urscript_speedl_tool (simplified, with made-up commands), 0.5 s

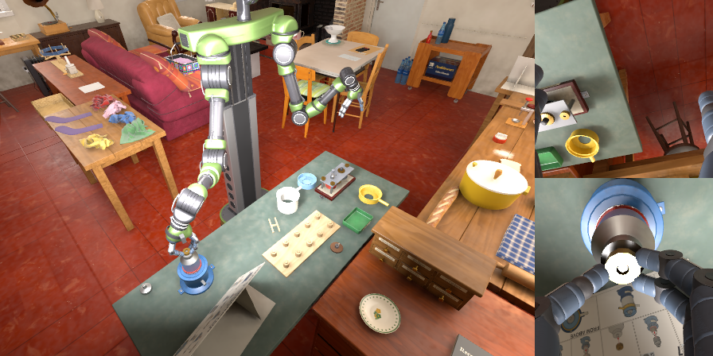R -334 899 613, 2 100 0, 81 -1 58, 19, tips 0 -20 144, 12 18 146, -12 14 145. L 476 808 1498, 0 100 0, 92 0 40, 126, tips 0 75 145, 12 -74 147, -12 -74 147. Base. Camera 1875, -2 66 75, 100 3 0

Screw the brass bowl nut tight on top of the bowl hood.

right: speedl(in_tool([0.008, 0.001, -0.001, 0.04, 0.02, -0.48]), a=5)
right: rq_move(207)
right: set_thumb([0.000, -0.030, 0.008])
right: set_index([0.000, 0.025, 0.007])
right: set_middle([0.000, 0.011, 0.003])
left: speedl(in_tool([0.000, 0.000, 0.000, 0.00, 0.00, 0.00]), a=5)
left: rq_move(0)
left: set_thumb([0.000, 0.000, 0.000])
left: set_index([0.000, 0.000, 0.000])
left: set_middle([0.000, 0.000, 0.000])
set_base([0.000, 0.000, 0.000])
